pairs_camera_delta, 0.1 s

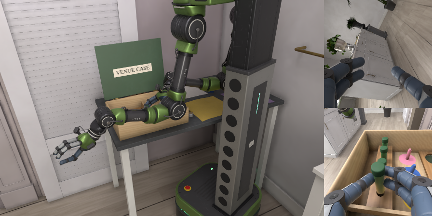R -74 11 1316, -72 66 -20, -56 -38 74, 11, tips 0 -13 145, 12 15 146, -12 15 146. L -404 199 967, -73 51 -45, -1 65 76, 44, tips 0 31 146, 12 -30 147, -12 -30 147. Base. Camera 715, -4 -88 -46

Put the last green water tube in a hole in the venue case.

R: position x=+1 y=+10 z=+5 grip=-11 thumb thumb_x=+0 thumb_y=+11 thumb_z=-4 index index_x=+0 index_y=-11 index_z=-4 middle middle_x=+0 middle_y=-9 middle_z=-3 | L: position x=+0 y=+0 z=+0 grip=+1 thumb thumb_x=+0 thumb_y=+0 thumb_z=+0 index index_x=+0 index_y=-1 index_z=+0 middle middle_x=+0 middle_y=-1 middle_z=+0 | base forward=+0 left=+0 turn_left=+0.0
